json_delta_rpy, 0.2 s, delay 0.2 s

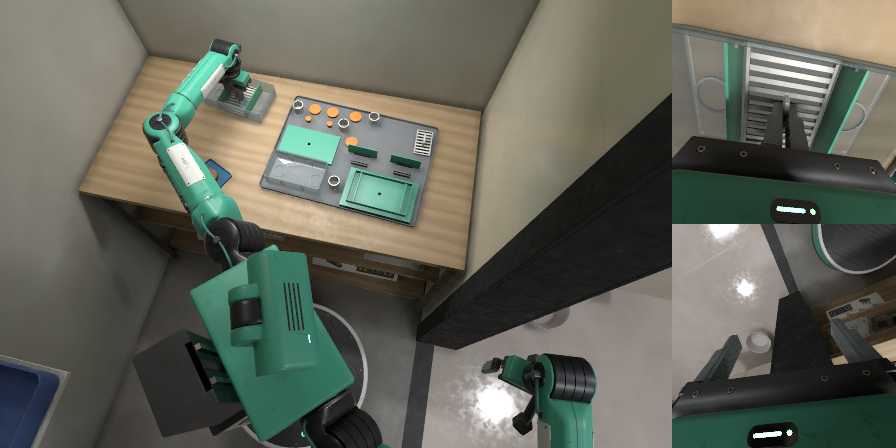R 433 -335 1092, 0 0 -100, -53 85 0, 110. L 323 891 827, 1 0 -100, 60 -80 0, 5. Base. Camera 111 -166 2014, 19 34 -92, 85 -52 -1

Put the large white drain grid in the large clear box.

{"left": {"position": {"x": 0.0, "y": 0.0, "z": 0.5}, "rotation": {"roll": 0.0, "pitch": 0.0, "yaw": 0.2}, "grip": 0.17}}
